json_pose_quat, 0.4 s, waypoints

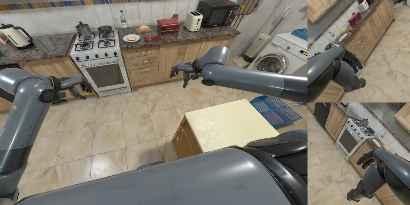R 518 -241 1179, 8 4 -100, 90 42 9, 77, tips 16 0 124, 28 94 125, 6 93 124, -17 93 121. L 520 248 1182, 7 -4 -100, -90 42 -8, 26, tips 16 -25 124, 25 -68 125, 6 -68 124, -15 -69 121. Base. Head -12 55. Camera 126 -15 1578, 56 -12 -82, -21 -98 0
{"right": {"position": [0.518, -0.241, 1.179], "rotation": [0.025, 0.537, 0.842, 0.039], "gripper": 0.077, "thumb": [0.016, 0.000, 0.124], "index": [0.028, 0.094, 0.125], "middle": [0.006, 0.093, 0.124], "ring": [-0.017, 0.093, 0.121]}, "left": {"position": [0.520, 0.248, 1.182], "rotation": [0.021, -0.538, 0.842, -0.037], "gripper": 0.026, "thumb": [0.016, -0.025, 0.124], "index": [0.025, -0.068, 0.125], "middle": [0.006, -0.068, 0.124], "ring": [-0.015, -0.069, 0.121]}, "base": [0.000, 0.000, 0.000], "head": [-0.209, 0.958]}

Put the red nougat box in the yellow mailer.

{"right": {"position": [0.513, -0.240, 1.181], "rotation": [0.026, 0.537, 0.842, 0.041], "gripper": 0.078, "thumb": [0.017, 0.000, 0.124], "middle": [0.006, 0.094, 0.125], "ring": [-0.016, 0.093, 0.121]}, "left": {"position": [0.516, 0.248, 1.183], "rotation": [0.022, -0.538, 0.842, -0.038]}, "base": [-0.072, 0.000, -0.001], "head": [-0.212, 0.957]}
